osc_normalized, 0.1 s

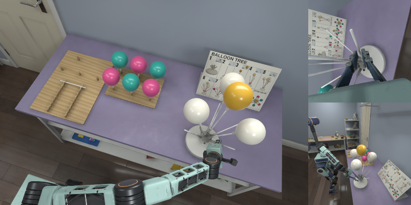R 513 -642 169, 68 -24 -70, -72 -39 -57, 17. Base. Camera 62 -378 1225, 48 10 -87, 29 -96 5

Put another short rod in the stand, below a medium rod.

[-0.008, 0.004, 0.006, 0.000, 0.000, 0.000, 0.72, 0.000, 0.000, 0.000]
